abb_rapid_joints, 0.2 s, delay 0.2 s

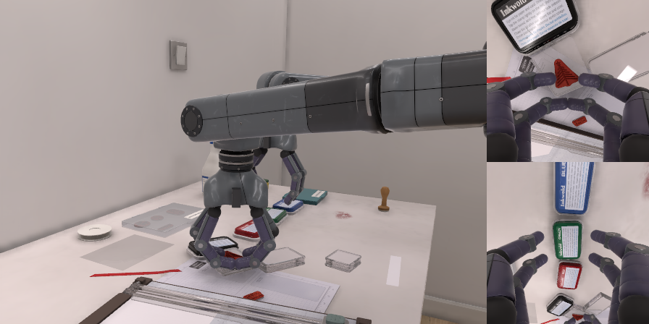R joints 88 2 -85 44 86 -92 -141, 801 -3 65, 0 0 -100, -100 -5 0, 76, tips 22 -48 176, 22 47 176, -22 47 176, -22 -47 176. L joints 94 45 -104 60 -82 81 -137, 739 321 15, 0 0 -100, -88 -48 0, 31, tips 22 24 156, 22 -26 155, -22 -7 155, -22 8 155. Torso joints 457. Camera 420 934 331, 44 -88 -18, -89 -45 2
T_ROB_R: MoveAbsJ [88.2,1.8,-85.3,44.1,85.5,-92.2,-140.8], vmax, fine, tool0;
T_ROB_R: g_MoveTo 75.9;
T_ROB_R: Set_thumb [22.1,-48.0,175.9];
T_ROB_R: Set_index [22.1,47.1,175.6];
T_ROB_R: Set_middle [-22.1,47.1,175.6];
T_ROB_R: Set_ring [-22.1,-47.1,175.6];
T_ROB_L: MoveAbsJ [93.9,45.0,-104.1,60.3,-81.8,81.3,-136.8], vmax, fine, tool0;
T_ROB_L: g_MoveTo 30.7;
T_ROB_L: Set_thumb [22.1,23.6,155.7];
T_ROB_L: Set_index [22.1,-26.4,155.4];
T_ROB_L: Set_middle [-22.1,-7.4,154.9];
T_ROB_L: Set_ring [-22.1,7.9,155.1];
Set_torso [456.6];

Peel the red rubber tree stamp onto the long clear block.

T_ROB_R: MoveAbsJ [88.2,1.7,-85.3,43.9,85.5,-92.2,-140.9], vmax, fine, tool0;
T_ROB_R: g_MoveTo 76.2;
T_ROB_R: Set_thumb [22.1,-48.7,176.0];
T_ROB_R: Set_index [22.1,47.4,175.7];
T_ROB_R: Set_middle [-22.1,47.4,175.7];
T_ROB_R: Set_ring [-22.1,-47.5,175.6];
T_ROB_L: MoveAbsJ [91.7,40.5,-103.0,50.2,-77.0,87.2,-142.6], vmax, fine, tool0;
T_ROB_L: g_MoveTo 15.7;
T_ROB_L: Set_thumb [22.1,19.5,154.5];
T_ROB_L: Set_index [22.1,-21.1,153.2];
T_ROB_L: Set_middle [-22.1,-4.2,153.1];
T_ROB_L: Set_ring [-22.1,4.7,153.2];
